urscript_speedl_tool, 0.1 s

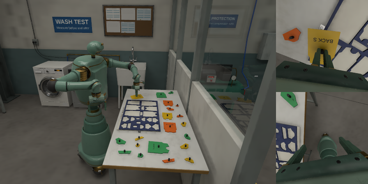R -312 651 1176, 0 100 0, -94 0 -35, 110. L -9 749 1698, 1 100 0, 20 0 -98, 11. Base. Camera 827, 0 39 92, 100 -1 0

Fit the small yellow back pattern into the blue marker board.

speedl(in_tool([0.000, 0.000, 0.000, 0.00, 0.00, 0.00]), a=5) # right
rq_move(0) # right
speedl(in_tool([-0.069, 0.074, 0.017, 0.00, 0.00, 1.08]), a=5) # left
rq_move(255) # left
set_base([0.000, 0.000, 0.00])
